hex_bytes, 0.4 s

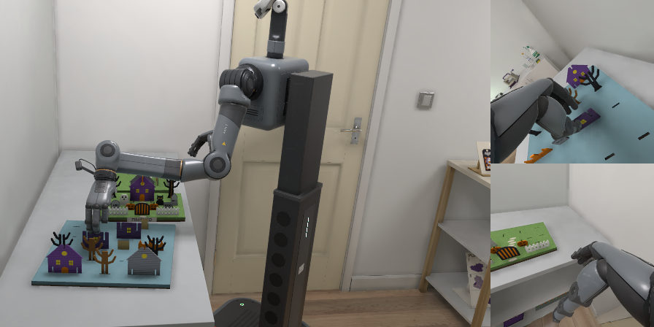R -139 687 2140, -19 85 -50, -86 10 50, 96, tips 17 -13 122, 29 106 123, 6 107 125, -18 107 121. L -386 676 1320, 0 100 -2, -7 2 100, 21, tips 16 -28 123, 25 -65 125, 6 -65 124, -13 -40 66. Base. Camera 764, 3 32 95, 100 -9 0

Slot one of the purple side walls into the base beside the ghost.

80080080080080080000080080080080080080080080080080080080080080C8C07FF80081BE9E8067B28097EF875802800865801800800800800800800
